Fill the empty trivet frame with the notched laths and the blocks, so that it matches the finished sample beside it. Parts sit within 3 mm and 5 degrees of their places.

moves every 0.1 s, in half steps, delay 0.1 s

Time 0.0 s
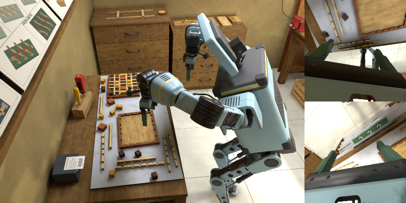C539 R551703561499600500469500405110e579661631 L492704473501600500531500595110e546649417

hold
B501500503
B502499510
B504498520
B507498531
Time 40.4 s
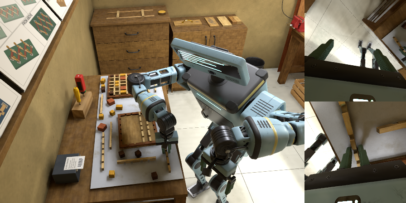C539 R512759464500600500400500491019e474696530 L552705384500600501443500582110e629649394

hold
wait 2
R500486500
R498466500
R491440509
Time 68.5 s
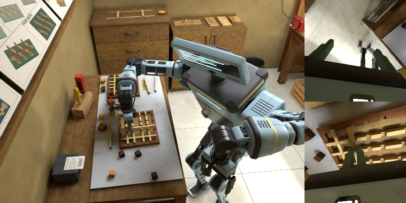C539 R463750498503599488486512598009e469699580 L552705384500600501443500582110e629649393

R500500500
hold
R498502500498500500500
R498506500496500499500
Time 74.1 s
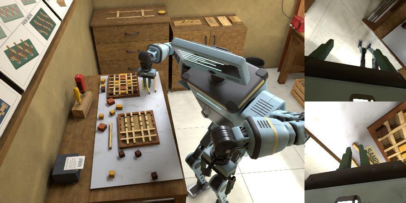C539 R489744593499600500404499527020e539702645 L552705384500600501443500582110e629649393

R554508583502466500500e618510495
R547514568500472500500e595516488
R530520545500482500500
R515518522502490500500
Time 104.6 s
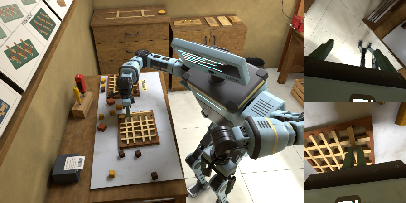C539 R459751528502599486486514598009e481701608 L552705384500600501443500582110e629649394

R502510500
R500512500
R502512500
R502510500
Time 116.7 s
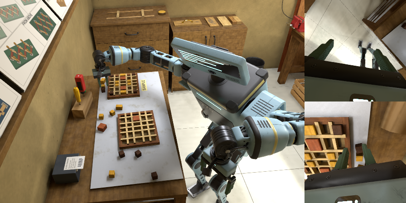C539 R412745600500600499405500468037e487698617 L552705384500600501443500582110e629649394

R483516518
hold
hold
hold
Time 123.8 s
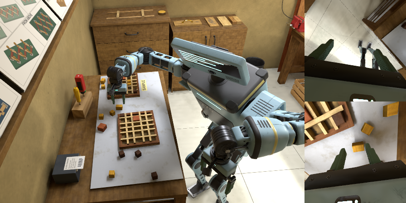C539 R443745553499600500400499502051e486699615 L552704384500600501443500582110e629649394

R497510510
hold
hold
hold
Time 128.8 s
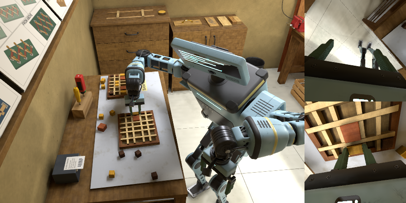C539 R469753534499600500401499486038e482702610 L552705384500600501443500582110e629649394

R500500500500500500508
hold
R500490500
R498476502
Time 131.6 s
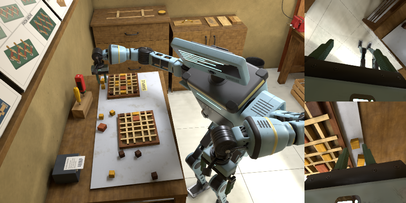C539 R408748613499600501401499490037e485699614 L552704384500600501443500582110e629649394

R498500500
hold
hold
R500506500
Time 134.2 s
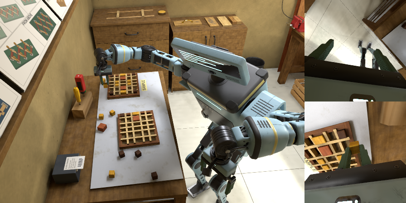C539 R418740593499600501401499490024e489698619 L552704384500600501443500582110e629649394

R553502399
R551500398498498500500
R551502398
R553502399e481496481
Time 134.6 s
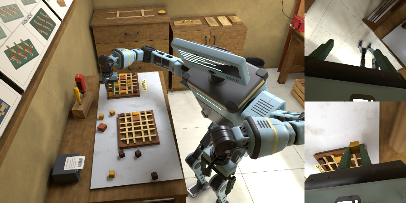C539 R430740572499600501401499488024e489699619 L552704384500600501443500582110e629649394

R553500401
R553500401
R553502401500498498500
R551500400
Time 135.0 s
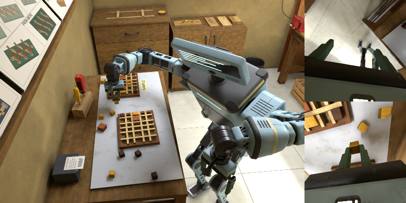C539 R440740553499600500401499488024e484699613 L552704384500600501443500582110e629649394

R551500400
R553500401e466498442
R553502403498498500500e467496436
R550506406e470500433
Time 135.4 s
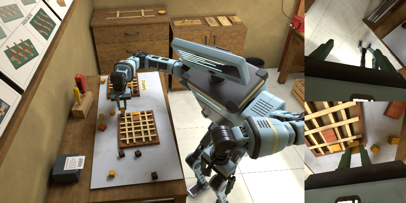C539 R452740528499600501401499487024e477699601 L552705384500600501443500582110e629649394

R545514414500498500500
R531522440
R517524468
R506514489
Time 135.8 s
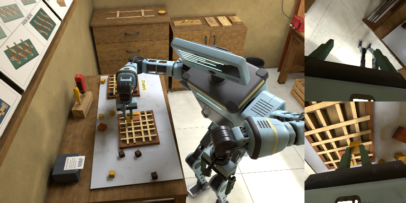C539 R461744513499600501401499486024e471700588 L552705384500600501443500582110e629649394

hold
R500500500
hold
R500502500
R500508500
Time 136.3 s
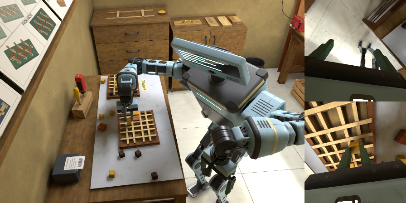C539 R461745512499600500401499486024e471701587 L552705384500600501443500582110e629649394

R500516500
R500520500
R500522500
R500524502
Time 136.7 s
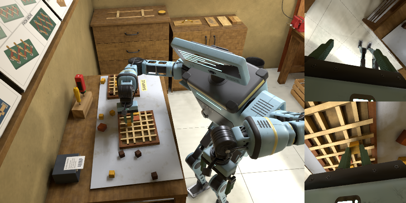C539 R461748512499600500401499486024e471702587 L552704384500600501443500582110e629649394

R500528502
R500518500
R500512500
R500506500
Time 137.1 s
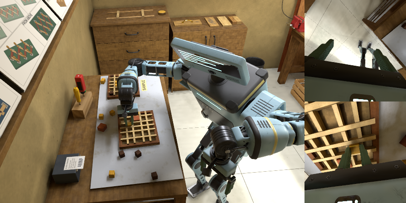C539 R461752512499600500401499486024e471704587 L552705384500600501443500582110e629649394

hold
hold
R500502500500500500510
R500502500500500500508
hold
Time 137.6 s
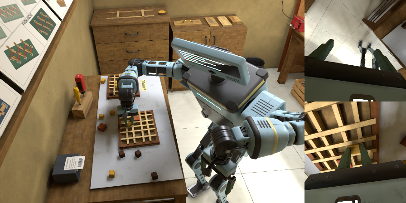C539 R461753512499600500401499486032e471704587 L552705384500600501443500582110e629649394

hold
R500498500
R500486500
R496472501
R474462512500502500500
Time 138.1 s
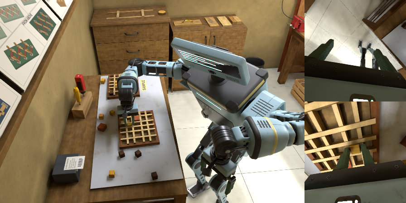C539 R461752512499600500401499486032e471704587 L552705384500600501443500582110e629649394

R450460525500506500503
R430470536500506500500
R419486543500506500500
R415496544500508500500e504490513
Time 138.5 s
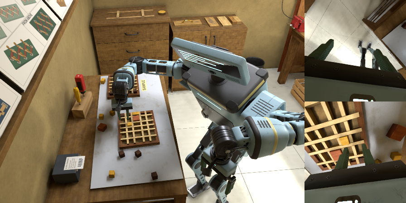C539 R454745516499600500401499489035e472701590 L552704384500600501443500582110e629649394

R413500544500508502500
R413500544502508502500
R415502544502506500500
R419506541500506500500
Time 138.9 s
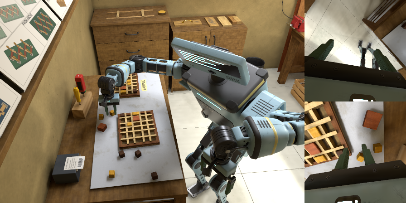C539 R433744527499600500400499495035e472700591 L552704384500600501443500582110e629649394

R426512538500506502500
R448518527500504502500
R472520514500502502500
R489514504
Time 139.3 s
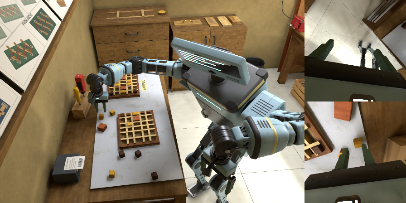C539 R418746534500600500400500499035e471701588 L552704384500600501443500582110e629649394

hold
hold
R500508498
R500518498
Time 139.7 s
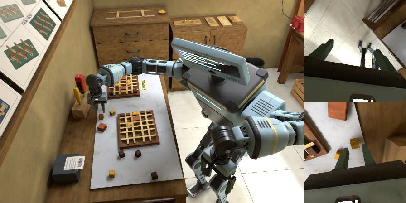C539 R416748535499600500400499499035e471701588 L552704384500600501443500582110e629649394

R500528498
R500534500
R500526500
R500514500
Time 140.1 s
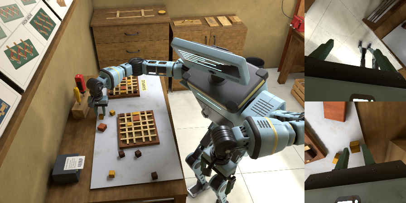C539 R416754535499600500400499499035e471703588 L552705384500600501443500582110e629649394

hold
hold
R500500500500500500482
hold
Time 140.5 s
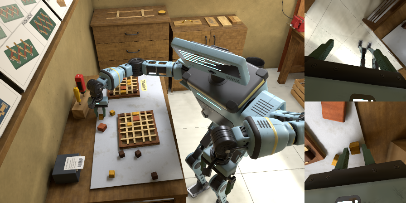C539 R416755535499600500400499499035e471704588 L552704384500600501443500582110e629649394

hold
hold
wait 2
R500486500500500500490
R500468500
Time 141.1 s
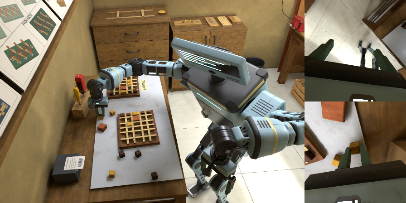C539 R416755535499600500400499499024e471704588 L552704384500600501443500582110e629649394

R505444497
R516430488
R541442470500498500500
R566468453500494500500e500486502
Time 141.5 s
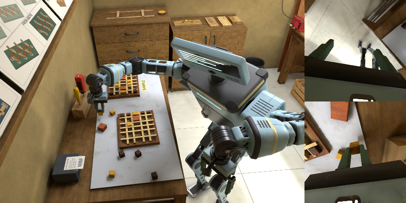C539 R418744534499600500400499499024e471700588 L552704384500600501443500582110e629649394

R579488447500492498500e498492498
R581496445500494498500e499498496
R581500443500494498500
R581500443500492498500
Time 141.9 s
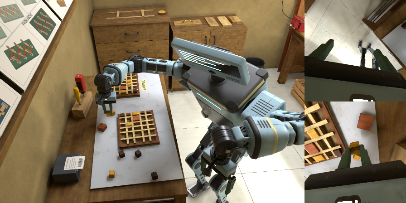C539 R433740523499600500400499495024e471699588 L552704384500600501443500582110e629649394

R581500443500492500500
R581502443500494500500
R579508447500494498500
R570514452498494498500
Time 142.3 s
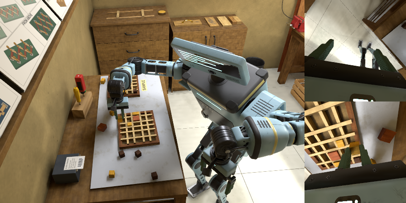C539 R451740511498600501401498489024e470700583 L552704384500600501443500582110e629649394

R549520467
R527522482500498500500
R509516493
hold
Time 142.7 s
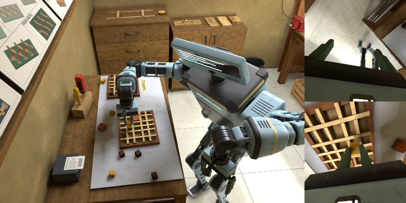C539 R462744503499600500401499486024e469702578 L552705384500600501443500582110e629649394

hold
hold
R500508500
R500518500e500500500
R500522500
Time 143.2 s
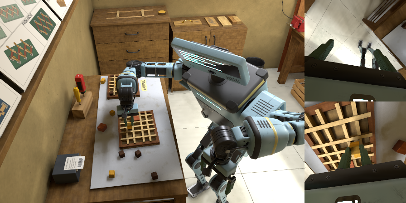C539 R462745503499600500401499486024e469702578 L552704384500600501443500582110e629649394

R500522500
R500524500
R500526500
R500518500
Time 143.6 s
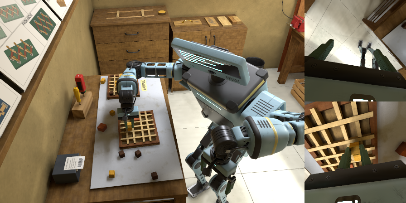C539 R462750503499600500401499486024e469703578 L552704384500600501443500582110e629649394

R500512500
hold
hold
hold
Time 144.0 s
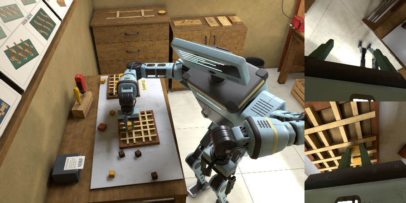C539 R462753503499600500401499486024e469705578 L552704384500600501443500582110e629649394

R500502500500500500510 L514500502500496500500
R500500500500500500508 L534500503500490500500
R500484500 L562500505500484500500
R503468494 L586502507500478500500
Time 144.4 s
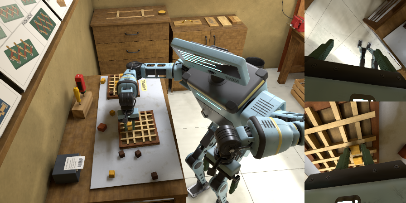C539 R462753503499600500401499486032e469705578 L557704385500600500439500579110e633649393

R515460466500498500500 L600502509500472500500
R530460436500496500500 L606500510502470500500
R539474413500494500503 L606500508502470500500
R540488407500494500500 L602502507502472498500
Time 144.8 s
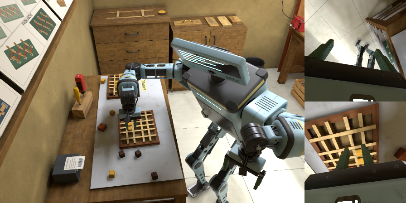C539 R466745493499600500401499484034e468702571 L579704386499600501423499564110e653658394

R536498418500494500500e502492419 L584502506500478498500
R530500432500496500500 L566502506500482498500e536586489
R525500441500496500500 L558500507500484498500e520588487
R527502441500496500500 L548500503500486498500e517560496
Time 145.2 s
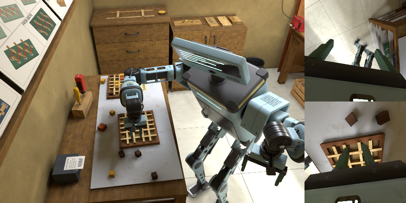C539 R474744477499600500402500480035e468701553 L596705388499600501414499551110e667677392

R527498437 L534500501500490498500e521520509
R527500437500496500500 L526500502500494498500e520502513
R530500432 L520500503500496498500e518498513
R539500417498494500500
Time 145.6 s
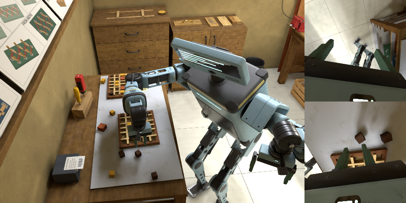C539 R480744463500600501403500478035e471700539 L603704388499600500411499545110e671686393

R543502403498494500500
R545502400500494500500
R545502402500494500500
R542506405498494502500
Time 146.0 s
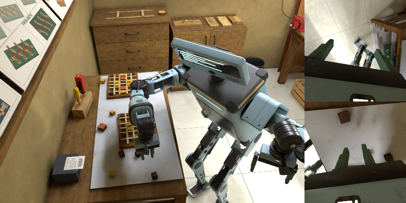C539 R489744442500600501404501474035e479699520 L604705388500600501411500545110e672685394

R534512422498494502500
R522518449
R510518475
R501512490
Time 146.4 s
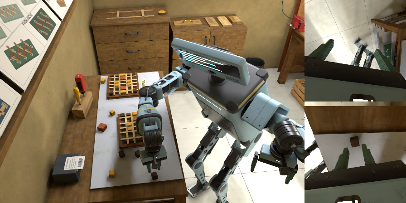C539 R496747428500600501404500471035e491699504 L604705388500600501411500545110e672685394

hold
R500500500
hold
R500502502
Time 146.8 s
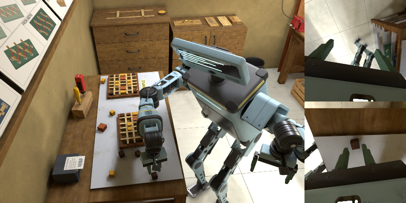C539 R496748427500600500404500471035e492700503 L604705388500600501411500545110e672685394

R498510502
R498522502
R500532500
R500530500
